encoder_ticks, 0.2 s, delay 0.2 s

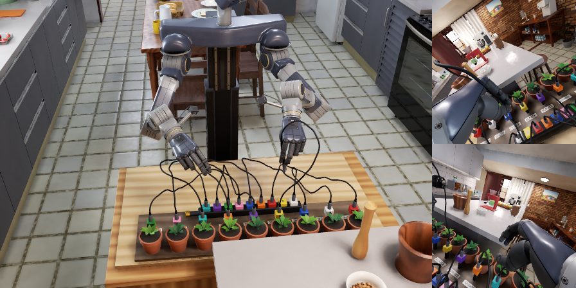R joints 24 58 -29 73 52 -59 3, 703 -139 266, 35 49 -80, 87 15 47, 26, tips 15 27 124, 24 67 125, 6 68 125, -10 40 66, -21 39 60. L joints 23 72 -47 77 37 -77 32, 676 124 263, 21 -15 -97, -97 4 -22, 0, tips 15 -37 125, 23 -48 125, 6 -55 127, -10 -41 60, -22 -40 54. Torso joints 626. Base. Camera 1816 -194 1125, -82 7 -56, 9 100 -2
2321,2707,1722,2884,2644,1381,2084,26,15,27,124,24,67,125,6,68,125,-10,40,66,-21,39,60,2306,2865,1518,2922,2468,1167,2409,0,15,-37,125,23,-48,125,6,-55,127,-10,-41,60,-22,-40,54,626,0,0,2048

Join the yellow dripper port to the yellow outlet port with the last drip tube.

2321,2707,1722,2884,2644,1382,2084,26,15,27,124,24,67,125,6,68,125,-10,40,66,-21,39,59,2317,2816,1516,2923,2470,1209,2387,0,16,-46,123,23,-46,124,6,-49,124,-10,-41,59,-22,-40,55,626,0,0,2048
